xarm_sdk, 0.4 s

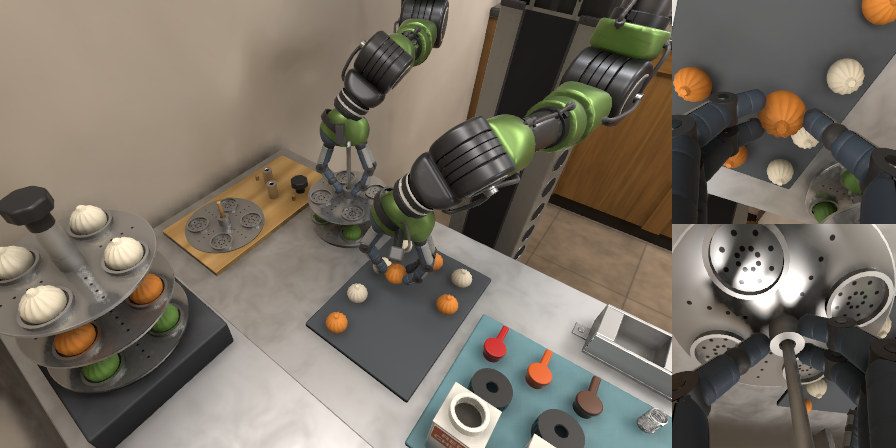R 489 -38 96, 14 22 -96, -64 76 8, 18, tips 0 -18 144, 12 18 145, -12 17 146. L 559 163 87, 0 0 -100, 53 -85 0, 26, tips 0 22 145, 12 -21 146, -12 -21 147. Base. Camera 876 417 575, -44 -57 -70, -77 64 -3
right.set_servo_cartesian([488.7, -37.9, 95.8, 175.0, 14.4, -141.4])
right.set_gripper_position(124)
right.move_thumb(0.0, -18.1, 144.1)
right.move_index(11.5, 18.1, 145.3)
right.move_middle(-11.5, 16.8, 145.8)
left.set_servo_cartesian([559.3, 162.8, 86.6, -179.9, -0.2, 32.1])
left.set_gripper_position(173)
left.move_thumb(0.0, 21.8, 145.4)
left.move_index(11.5, -20.8, 146.3)
left.move_middle(-11.5, -21.1, 146.6)
base.move(0.0, 0.0, 0.0)

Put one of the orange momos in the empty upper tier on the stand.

right.set_servo_cartesian([479.3, -56.4, 124.6, 175.1, 13.7, -138.9])
right.set_gripper_position(253)
right.move_thumb(0.0, -28.1, 145.1)
right.move_index(11.5, 27.1, 146.3)
right.move_middle(-11.5, 26.8, 146.8)
left.set_servo_cartesian([481.3, 89.9, 107.0, -180.2, 0.2, 17.1])
left.set_gripper_position(74)
left.move_thumb(0.0, 14.5, 143.2)
left.move_index(11.5, -15.0, 144.6)
left.move_middle(-11.5, -15.1, 144.7)
